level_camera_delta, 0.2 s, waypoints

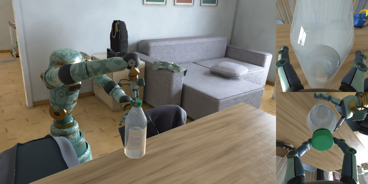R 11 404 909, 16 99 -1, 11 -1 99, 32, tips 0 -21 96, 0 22 97. L 9 513 920, 29 16 -94, -96 0 -29, 83, tips 0 64 87, 0 -62 89. Camera 656, 2 37 93, 100 -4 0

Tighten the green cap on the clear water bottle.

R499494500499501488485t500531483i500459471 L490494532500500500500t500506494i500492493
